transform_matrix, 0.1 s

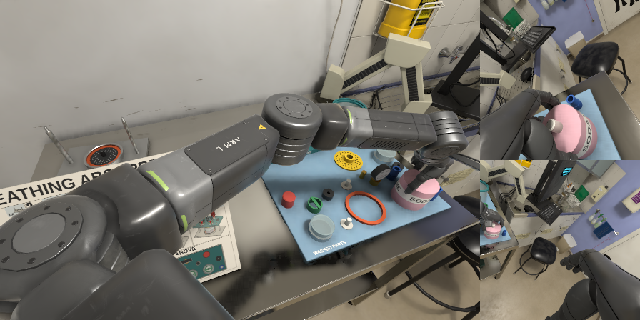R 366 -388 482, 0 0 -100, 100 0 0, 96, tips 15 -12 123, 21 106 124, 4 106 125, -13 107 122, -28 104 102. L 653 -55 81, -1 1 -100, -95 31 1, 76, tips 15 -3 124, 24 -94 125, 6 -95 125, -10 -40 60, -21 -39 54. Base. Head 41 45. Camera 55 50 552, 53 47 -71, 66 -75 0
right matrix: 0.000 1.000 -0.001 0.366 1.000 0.000 0.002 -0.388 0.002 -0.001 -1.000 0.482; gripper: 0.096; thumb: 0.015 -0.012 0.123; index: 0.021 0.106 0.124; middle: 0.004 0.106 0.125; ring: -0.013 0.107 0.122; little: -0.028 0.104 0.102
left matrix: -0.308 -0.951 -0.006 0.653 -0.951 0.308 0.005 -0.055 -0.003 0.007 -1.000 0.081; gripper: 0.076; thumb: 0.015 -0.003 0.124; index: 0.024 -0.094 0.125; middle: 0.006 -0.095 0.125; ring: -0.010 -0.040 0.060; little: -0.021 -0.039 0.054
base: 0.000 0.000 0.000
head: 0.720 0.787

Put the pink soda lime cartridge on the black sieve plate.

left matrix: -0.308 -0.952 -0.002 0.653 -0.952 0.308 0.003 -0.052 -0.002 0.003 -1.000 0.119; gripper: 0.061; thumb: 0.018 -0.036 0.121; index: 0.023 -0.078 0.126; middle: 0.006 -0.080 0.124; ring: -0.010 -0.040 0.058; little: -0.021 -0.040 0.053
